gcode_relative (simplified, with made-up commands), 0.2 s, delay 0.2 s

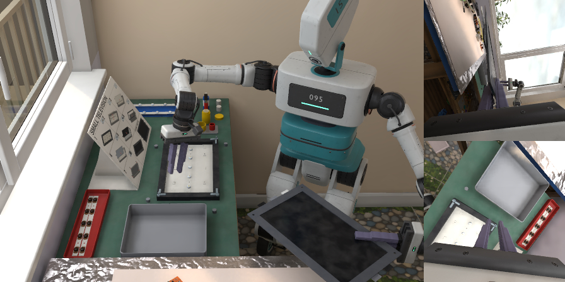R 527 -359 909, 20 -10 -98, 80 -56 22, 22. L 546 279 898, 34 -94 1, -1 1 100, 7. Base. Camera 1617 361 1949, -72 -38 -58, -46 89 -1

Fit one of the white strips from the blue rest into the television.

T1 G91 G1 X-26.8 Y42.4 Z-0.4 A1.4 B3.0 C2.3 S21.8
T2 G91 G1 X-0.1 Y-0.1 Z0.3 A-0.2 B-0.2 C0.0 S0.0
